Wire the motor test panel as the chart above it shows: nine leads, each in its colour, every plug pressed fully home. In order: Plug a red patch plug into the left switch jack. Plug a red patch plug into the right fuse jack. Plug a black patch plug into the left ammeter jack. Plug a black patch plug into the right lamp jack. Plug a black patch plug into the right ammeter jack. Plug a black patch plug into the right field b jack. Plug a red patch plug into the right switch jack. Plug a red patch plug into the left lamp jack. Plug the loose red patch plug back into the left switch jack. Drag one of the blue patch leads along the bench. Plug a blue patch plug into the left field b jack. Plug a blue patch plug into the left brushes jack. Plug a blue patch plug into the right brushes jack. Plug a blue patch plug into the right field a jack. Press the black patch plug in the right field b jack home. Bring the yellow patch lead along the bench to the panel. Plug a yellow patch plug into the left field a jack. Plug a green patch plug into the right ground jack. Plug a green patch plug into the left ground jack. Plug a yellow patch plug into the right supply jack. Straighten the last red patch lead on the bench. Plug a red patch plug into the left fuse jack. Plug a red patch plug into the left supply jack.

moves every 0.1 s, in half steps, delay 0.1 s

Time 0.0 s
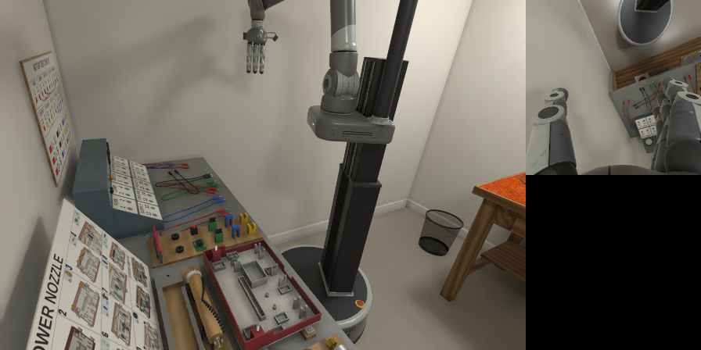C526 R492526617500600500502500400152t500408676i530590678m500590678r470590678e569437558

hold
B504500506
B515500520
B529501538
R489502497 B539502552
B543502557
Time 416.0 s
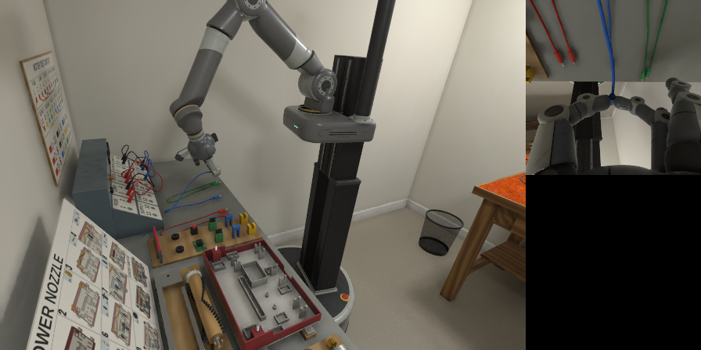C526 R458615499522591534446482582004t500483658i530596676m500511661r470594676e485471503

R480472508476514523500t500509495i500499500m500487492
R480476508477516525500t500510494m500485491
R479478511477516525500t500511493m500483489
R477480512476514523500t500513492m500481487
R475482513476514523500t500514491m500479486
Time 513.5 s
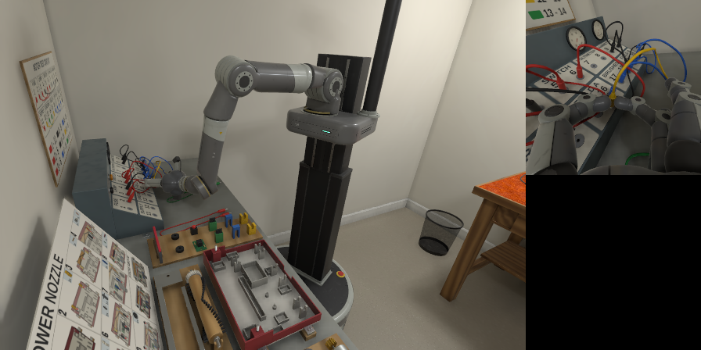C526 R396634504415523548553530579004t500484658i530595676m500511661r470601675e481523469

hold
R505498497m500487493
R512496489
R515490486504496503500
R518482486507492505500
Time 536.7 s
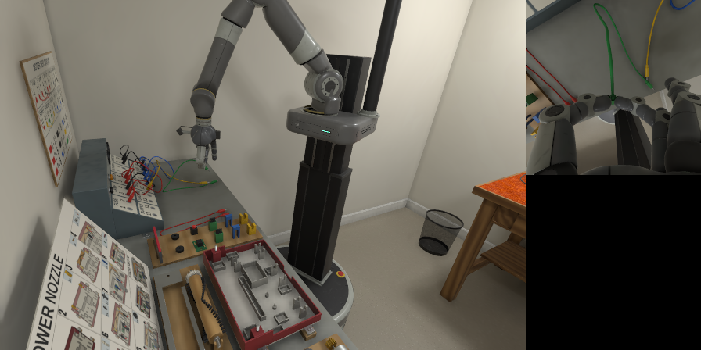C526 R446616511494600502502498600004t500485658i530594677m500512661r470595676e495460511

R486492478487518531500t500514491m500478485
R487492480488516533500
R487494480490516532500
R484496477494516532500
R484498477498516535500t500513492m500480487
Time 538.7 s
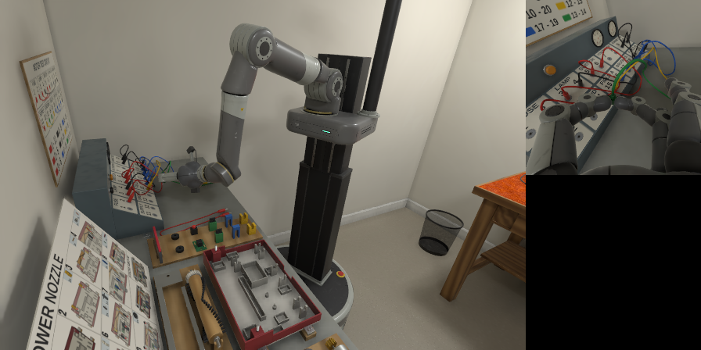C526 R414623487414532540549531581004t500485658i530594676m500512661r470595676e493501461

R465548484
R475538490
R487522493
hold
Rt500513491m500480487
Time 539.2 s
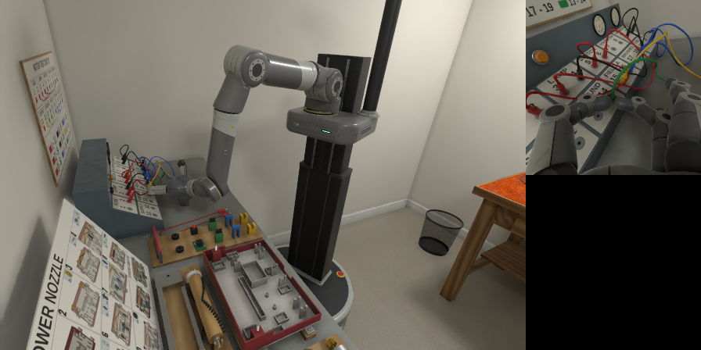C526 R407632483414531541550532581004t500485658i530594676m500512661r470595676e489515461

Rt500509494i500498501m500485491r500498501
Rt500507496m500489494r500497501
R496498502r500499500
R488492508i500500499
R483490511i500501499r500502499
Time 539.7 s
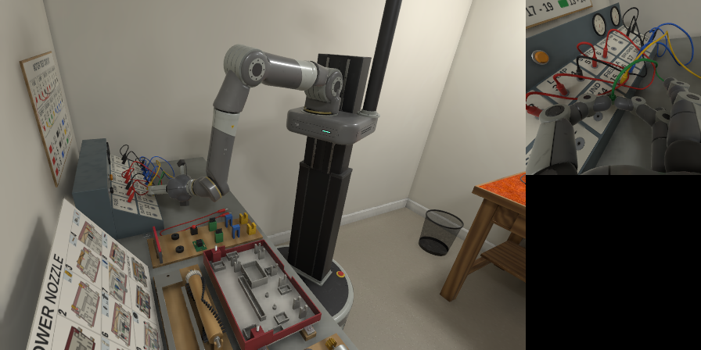C526 R407632484414531541550532581004t500485658i530593677m500512661r470592677e489515461

R484496508
R487500505
R492506502
R495508498
R495508498
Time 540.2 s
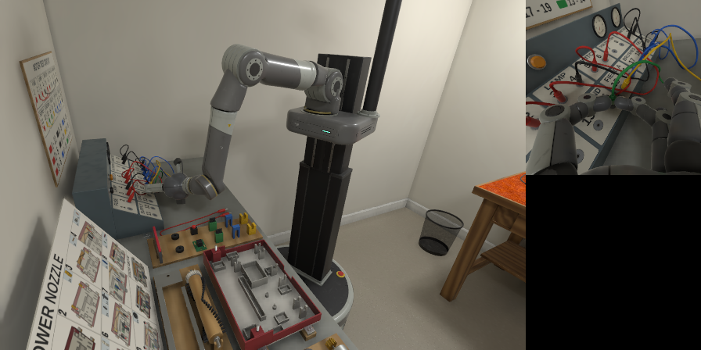C526 R403632485414531541550532581004t500485658i530593676m500512661r470594676e488515462

R496508497
R497506499t500508495i500501500m500488493
R497506499t500509494m500486492r500501500
Rt500510493m500484490
Rt500512493m500482489
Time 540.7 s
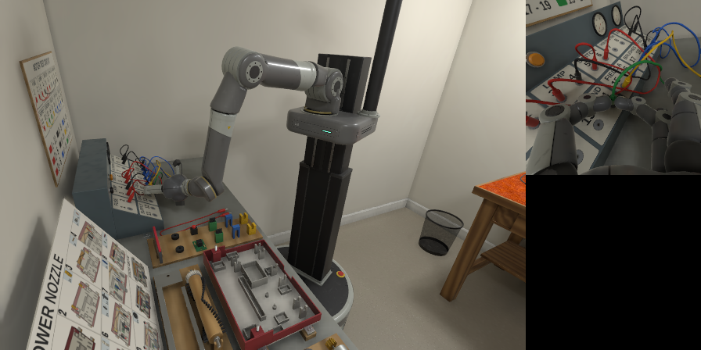C526 R403633485414531541550532581004t500485658i530595676m500512661r470595676e487516462

Rt500513492m500480487
Rt500514491m500478485
hold
R500498500
R501496502
R499496503t500513491m500479486r500499500
Rt500510494i500498501m500484491r500497501
R498502501t500507496i500497501m500489494
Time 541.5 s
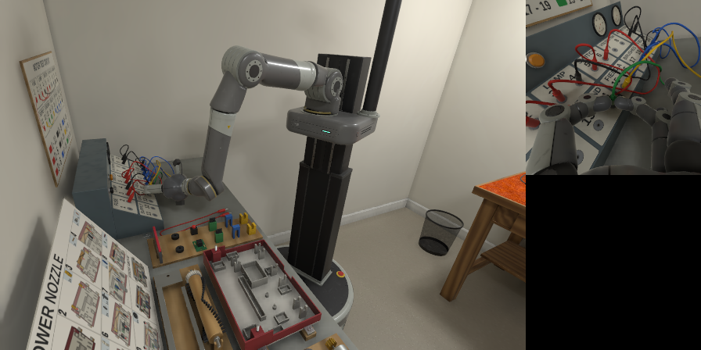C526 R403633485414531541550532581004t500485658i530595676m500512661r470595676e487516462

R497504499i500499501r500499500
R497506499t500507495m500488493r500501500
R496506497t500509494i500501499m500486491
Rt500510494i500501499m500484490
Rt500511493m500481489
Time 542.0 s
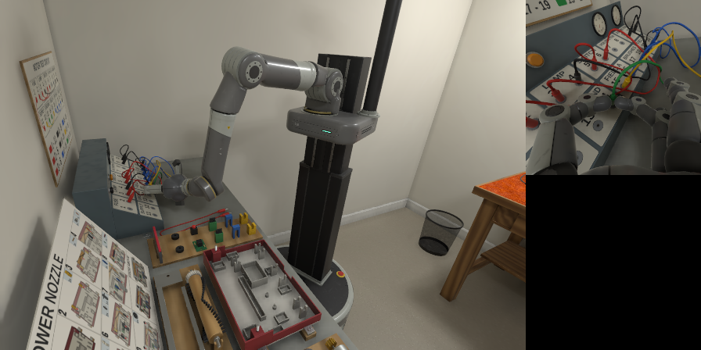C526 R402633485414531541550532581004t500485658i530593677m500512661r470594677e487517462

R497504499t500513492m500479487
Rt500514491m500477485
R496506500t500517489m500473482r500501499
R495508503t500517488m500472480
R496510505t500518488
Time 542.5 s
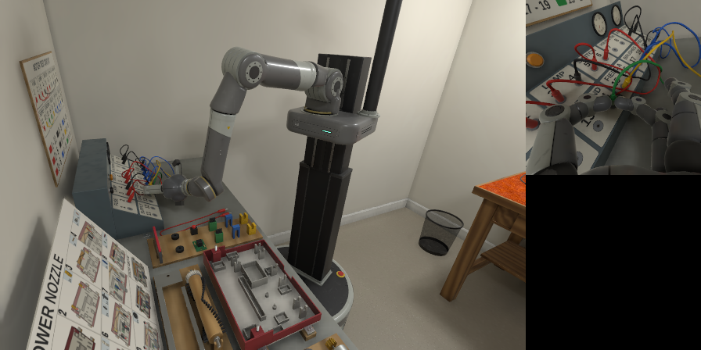C526 R402633485414531541550532581004t500485658i530594676m500512661r470594677e487517462

R494512505
R494510505
R496512502
R496514502
R496512502
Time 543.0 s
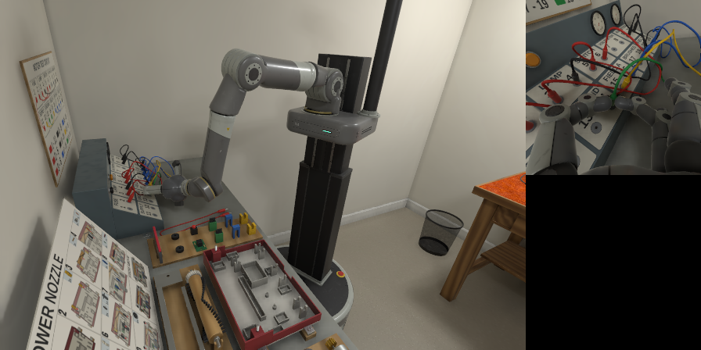C526 R401634486414531541549532581004t500485657i530594676m500513661r470595676e487518463

Rm500470478
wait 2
R498506501t500510495m500482489
R499504503t500501499m500498499
R499502503t500499500m500501500
R499502503499498498500t500497500m500503500
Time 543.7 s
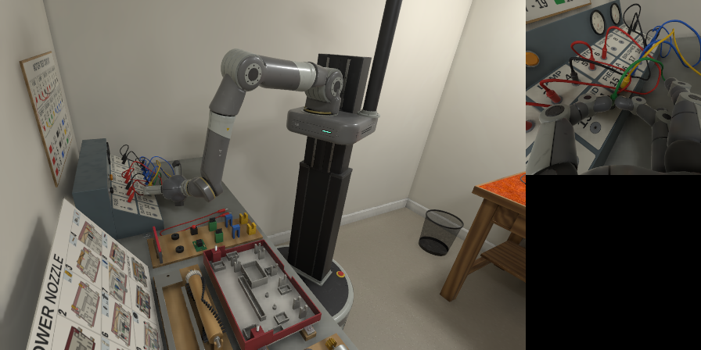C526 R401634486414531540549532581004t500485657i530594676m500513662r470595676e487518463

R497500504495494489500t500496500m500505500e487472522
R497496504487492480500t500494500i500507497m500507499r500507497
R497492504483490475500t500496501i500516491m500504499r500516491
R501494502482488473500t500498501i500517491r500517491
R501494502482486473500i500516490r500516490
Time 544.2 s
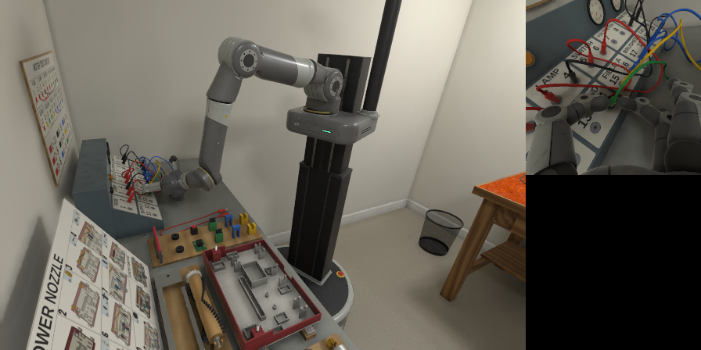C526 R401634487417544533549532581015t500480657i530600674m500519661r470601673e483508470

R499494503480486474500i500514490m500499499r500514490
R499494503482488473500i500513490r500512491
R498494505482488473500r500509493
R500494504482488473500
R498494505484488477500i500502498
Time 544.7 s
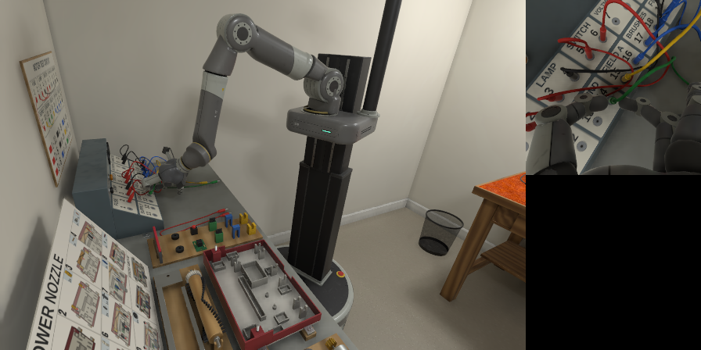C526 R401633487428567514548534581015t500480658i530622659m500518660r470623658e479492487

R499496503488492486500
R500500500495496494500
R501500497
hold
hold
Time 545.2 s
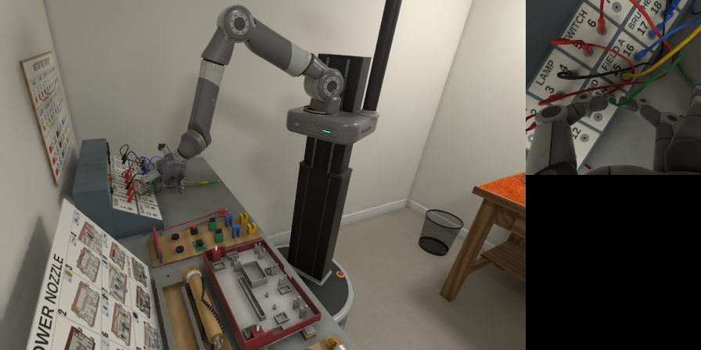C526 R401633487435576505547535581015t500480658i530624657m500518660r470625657e478487497

hold
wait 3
Rt500504500m500496500
Rt500505500m500495500
hold
Rt500504500m500495500
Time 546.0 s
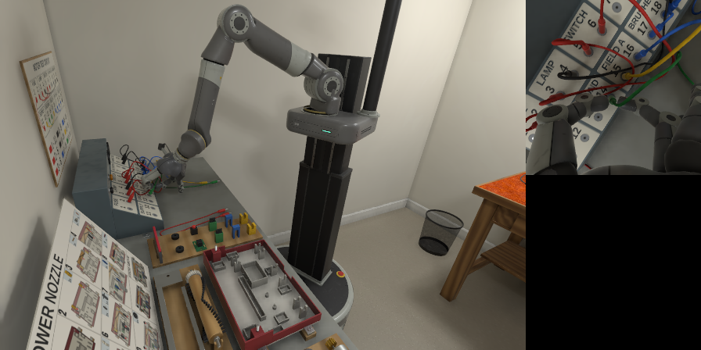C526 R401633487435576504547535581010t500482658i530624657m500516660r470625657e478487497

Rt500504500m500495500
Rt500499500m500499500
Rt500506496i500497503m500490494r500498501
Rt500513492i500494505m500479487r500495504
Rt500518488i500493506m500472480r500492506
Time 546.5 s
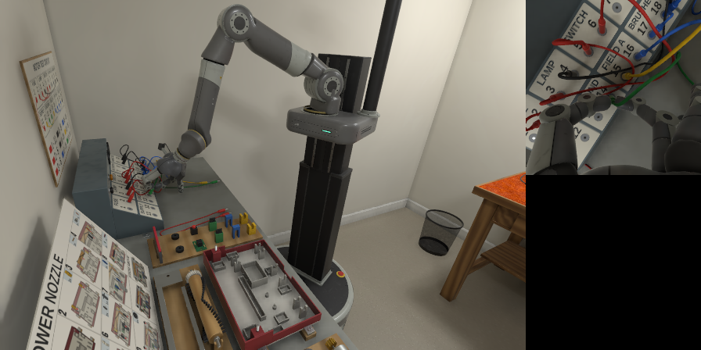C526 R401633487435576504547536581005t500484658i530624657m500512660r470624658e478487497

Ri500492506r500492506
R498502501t500519488i500492506r500492506
R497506499i500492506m500472480r500492505
R496510497i500492505r500492505
R494516496i500492505r500492505
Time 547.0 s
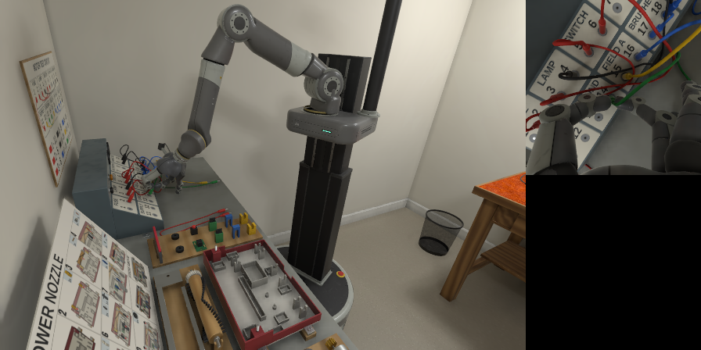C526 R401633487435576504547536581004t500484658i530613666m500512660r470613666e478487497

R491520496i500492505r500492505
R489524497i500492505r500492505
R489522497i500492505r500492504
R492520497i500493504r500492504
hold
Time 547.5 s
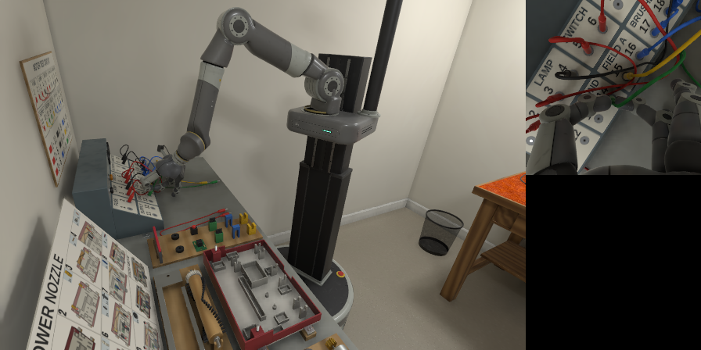C526 R400634487435576504547536581004t500485658i530601674m500512660r470601673e477490497

hold
R496512500t500516490i500502499m500474483r500501500
R500504500t500507495i500513492m500487491r500513493
R501502502t500497499i500517490m500502498r500520488
R503500501t500493501i500522485m500508500r500523484
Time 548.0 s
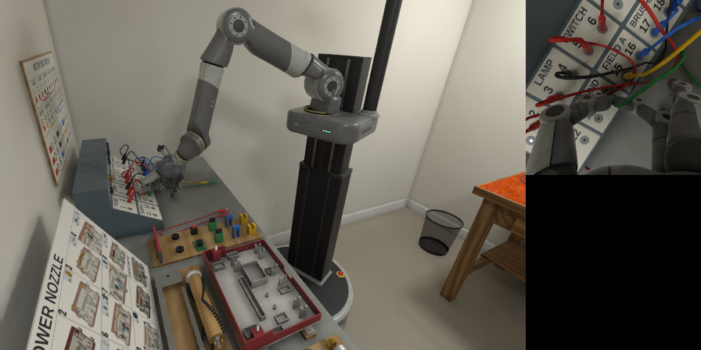C526 R400634487435576504547536581004t500485658i530600674m500512660r470599674e477489497

R512496496t500492501m500510500r500518487
R520492492t500494500i500512490r500510493
R530488489t500497500m500503501r500505496
R537484488
R541476488i500501499m500499500r500501499
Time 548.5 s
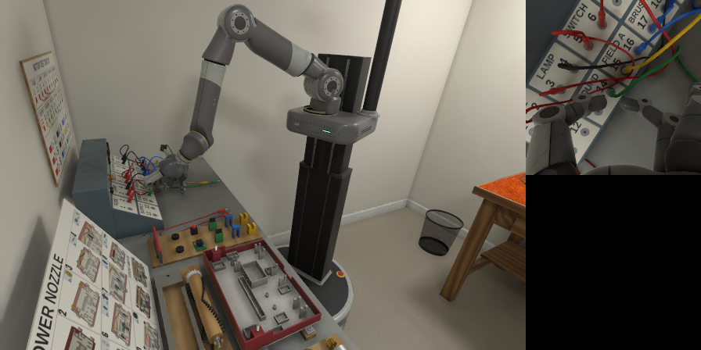C526 R405633485435576504547536581021t500477658i530623658m500521660r470624658e478487496

R546470492
R547460496
R547452500t500501500
R543446505
R538442512499498498500
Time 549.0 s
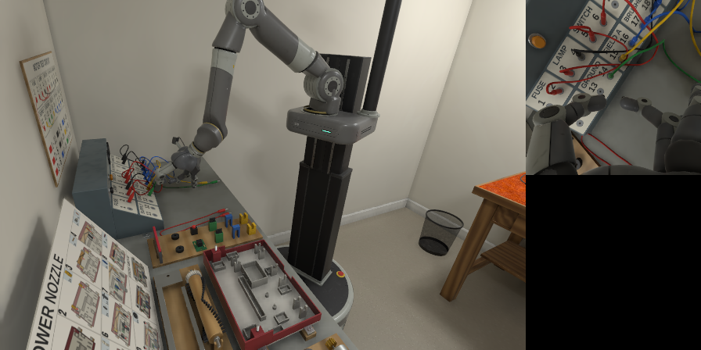C526 R418623484435576504547536581020t500477658i530624657m500520660r470625657e486475495

R535440525495490491500
R534440536494482485500
R531448547493476481500
R529456548493474481500
R526466552495474482500
